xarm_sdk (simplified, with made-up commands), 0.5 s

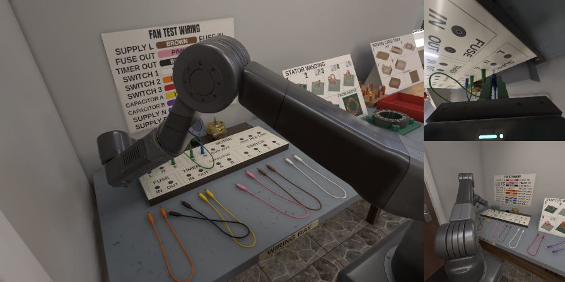R 729 306 898, 53 -53 -66, 70 71 0, 11. Base. Camera 30 431 1335, 78 -38 -49, -48 -88 -9
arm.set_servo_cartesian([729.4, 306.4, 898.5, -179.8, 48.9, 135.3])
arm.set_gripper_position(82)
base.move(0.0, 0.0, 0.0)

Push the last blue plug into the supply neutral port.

arm.set_servo_cartesian([729.8, 305.4, 896.4, -179.7, 48.8, 135.3])
arm.set_gripper_position(1)
base.move(-0.1, 0.1, 0.0)
